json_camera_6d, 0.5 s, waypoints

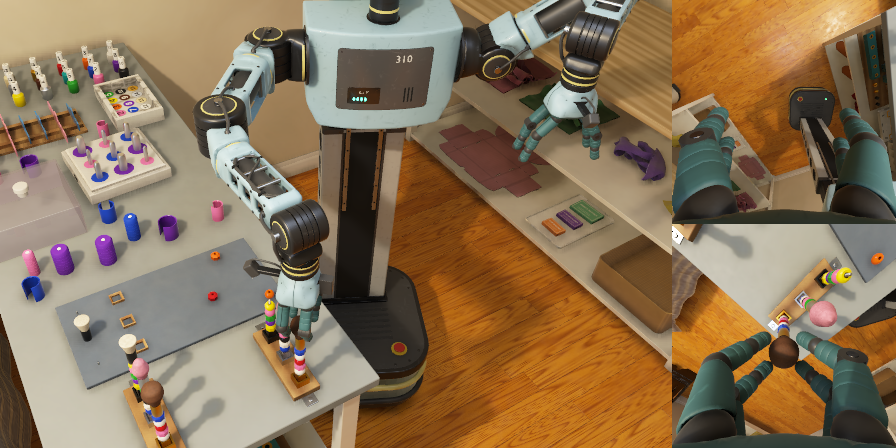R -60 166 1134, -3 73 68, 22 -66 72, 25, tips 19 -21 131, 19 21 131, -19 20 131, -19 -21 131. L 401 -138 1226, -4 73 68, -99 4 -10, 112, tips 19 66 131, 19 -66 131, -19 -66 131, -19 66 131. Base. Camera 1076, 4 -73 -68
{"right": {"position": [-0.060, 0.166, 1.134], "rotation": [-0.976, -0.170, 0.140, 0.218, -0.659, 0.720], "gripper": 0.025, "thumb": [0.019, -0.021, 0.131], "index": [0.019, 0.021, 0.131], "middle": [-0.019, 0.020, 0.131], "ring": [-0.019, -0.021, 0.131]}, "left": {"position": [0.401, -0.138, 1.226], "rotation": [0.100, 0.678, -0.728, -0.994, 0.040, -0.099], "gripper": 0.112, "thumb": [0.019, 0.066, 0.131], "index": [0.019, -0.066, 0.131], "middle": [-0.019, -0.066, 0.131], "ring": [-0.019, 0.066, 0.131]}, "base": [0.000, 0.000, 0.000]}

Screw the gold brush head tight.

{"right": {"position": [-0.061, 0.166, 1.135], "rotation": [-0.932, 0.224, -0.284, -0.361, -0.642, 0.676], "gripper": 0.011, "thumb": [0.019, -0.014, 0.131], "index": [0.019, 0.013, 0.131], "middle": [-0.019, 0.013, 0.131], "ring": [-0.019, -0.012, 0.131]}, "left": {"position": [0.401, -0.138, 1.226], "rotation": [0.100, 0.678, -0.729, -0.994, 0.041, -0.098], "gripper": 0.112, "thumb": [0.019, 0.066, 0.131], "index": [0.019, -0.066, 0.131], "middle": [-0.019, -0.066, 0.131], "ring": [-0.019, 0.066, 0.131]}, "base": [0.000, 0.000, 0.000]}
